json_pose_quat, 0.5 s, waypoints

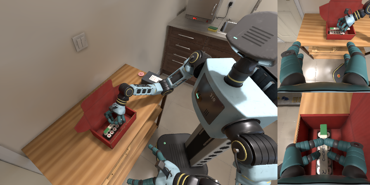R 577 -23 81, 42 55 -72, 80 -60 0, 0, tips 19 -6 108, 19 7 109, -19 16 109, -19 -16 109. L 418 246 266, 64 -48 -60, -60 -80 0, 112, tips 19 66 131, 19 -66 131, -19 -66 131, -19 66 131. Base. Camera 453 355 789, -5 -66 -75, -100 6 2
{"right": {"position": [0.577, -0.023, 0.081], "rotation": [0.166, -0.830, -0.414, -0.335], "gripper": 0.000, "thumb": [0.019, -0.006, 0.108], "index": [0.019, 0.007, 0.109], "middle": [-0.019, 0.016, 0.109], "ring": [-0.019, -0.016, 0.109]}, "left": {"position": [0.418, 0.246, 0.266], "rotation": [0.143, 0.849, -0.281, 0.424], "gripper": 0.112, "thumb": [0.019, 0.066, 0.131], "index": [0.019, -0.066, 0.131], "middle": [-0.019, -0.066, 0.131], "ring": [-0.019, 0.066, 0.131]}, "base": [0.000, 0.000, 0.000]}

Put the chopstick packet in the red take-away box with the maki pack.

{"right": {"position": [0.576, -0.024, 0.043], "rotation": [0.164, -0.830, -0.414, -0.335], "thumb": [0.019, -0.005, 0.108], "index": [0.019, 0.005, 0.108], "middle": [-0.019, 0.013, 0.108], "ring": [-0.019, -0.013, 0.108]}, "left": {"position": [0.418, 0.245, 0.266]}}
